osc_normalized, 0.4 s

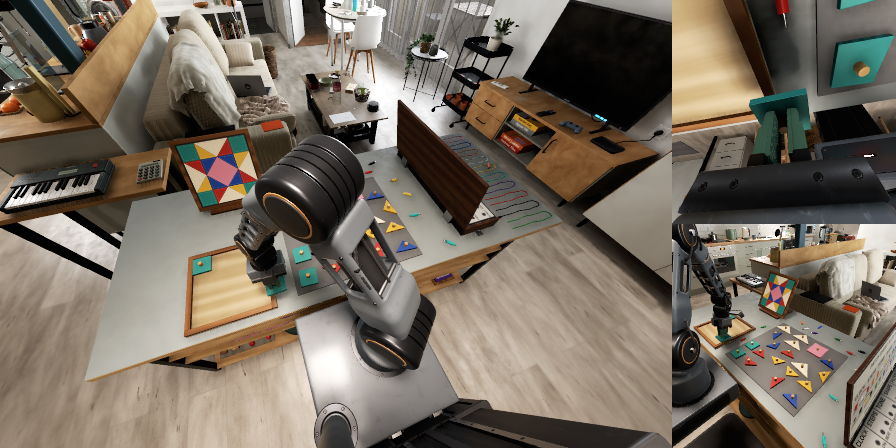R 315 231 89, -17 0 -99, -5 -100 0, 12. Base. Camera 9 142 736, 55 -20 -81, -34 -94 0

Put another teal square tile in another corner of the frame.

[-0.016, 0.338, -0.167, 0.002, 0.002, -0.050, 1.00, 0.000, 0.000, 0.000]
